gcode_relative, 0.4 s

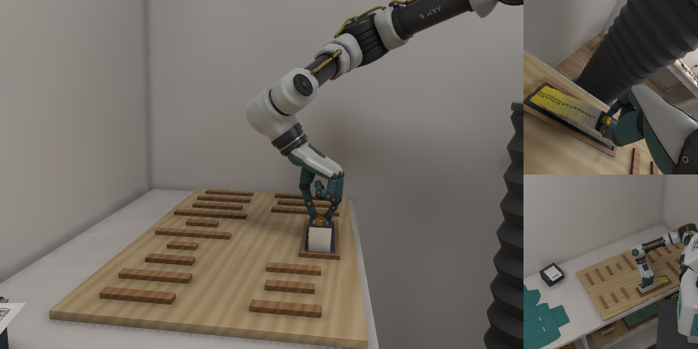R 203 -449 86, -1 1 -100, -56 83 2, 8, tips 16 30 125, 15 62 126, 6 44 71, -10 40 63, -21 40 57. Base. Camera 970 73 341, -73 -65 -20, -67 74 2

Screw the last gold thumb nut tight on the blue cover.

G91 G1 X0.0 Y0.0 Z0.0 A0.0 B0.0 C0.0 S5.0
M100 (thumb) -15.3 6.1 0.6
M100 (index) 14.5 -6.1 0.1
